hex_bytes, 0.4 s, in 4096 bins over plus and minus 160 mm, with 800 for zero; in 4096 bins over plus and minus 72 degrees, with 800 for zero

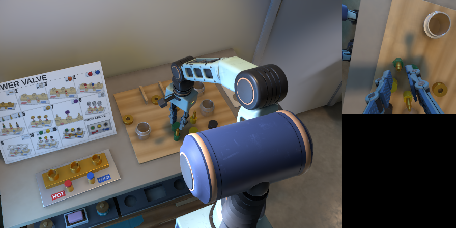R 79 1069 790, -1 100 1, -78 -1 62, 30. Base. Camera 1193, 4 79 61, 100 -5 0

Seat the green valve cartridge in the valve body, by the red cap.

7DE7F58658087FD7E2C91800800800
